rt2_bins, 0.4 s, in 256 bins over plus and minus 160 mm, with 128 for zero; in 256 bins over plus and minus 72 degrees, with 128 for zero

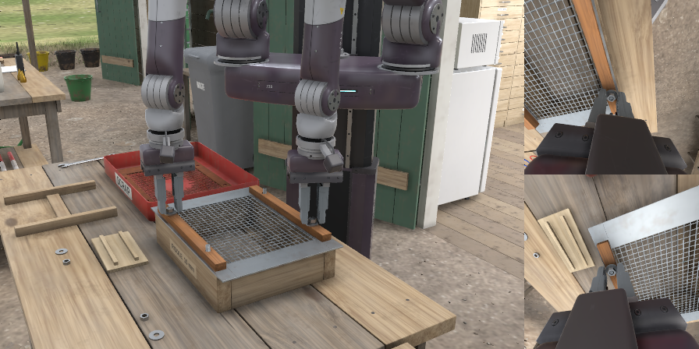R 399 -225 105, 1 0 -100, -62 79 -1, 21. L 368 53 105, 1 -1 -100, -36 93 -1, 21. Base. Camera 1300 238 532, -90 -27 -34, -29 96 0

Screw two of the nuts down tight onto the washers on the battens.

0 128 128 128 128 128 217 198 128 128 128 128 128 217 198 128 128 128
